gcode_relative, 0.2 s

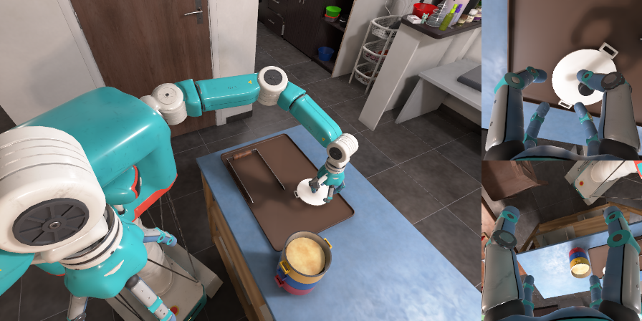R 405 -111 1262, 0 0 -100, 0 100 0, 126, tips 0 -73 123, 72 0 123, 0 72 123, -72 0 123. L 516 499 879, 1 -1 -100, -84 -55 0, 56, tips 0 35 123, 34 0 123, 0 -34 123, -35 0 123. Base. Camera 586 -119 1632, -39 55 -74, 81 59 2

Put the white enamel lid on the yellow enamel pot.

T2 G91 G1 X-20.3 Y13.0 Z0.6 A0.0 B0.0 C2.8 S55.7
